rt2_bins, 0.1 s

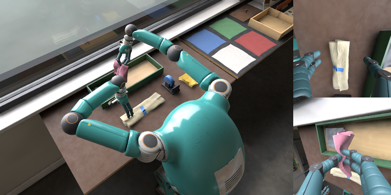R 687 -29 199, 0 42 -91, 0 -91 -42, 0, tips 0 -7 144, 12 7 146, -12 7 145. L 426 141 134, -1 -1 -100, 100 -2 -1, 108, tips 0 63 146, 12 -62 147, -12 -62 147. Base. Camera -185 440 1119, 48 -37 -80, -63 -78 -2

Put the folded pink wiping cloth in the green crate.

0 129 136 125 134 128 127 255 128 128 128 128 128 128 128 128 128 128 128 128 128 128 128 37 128 128 128 128 128 128 128 128 128 128 128 128
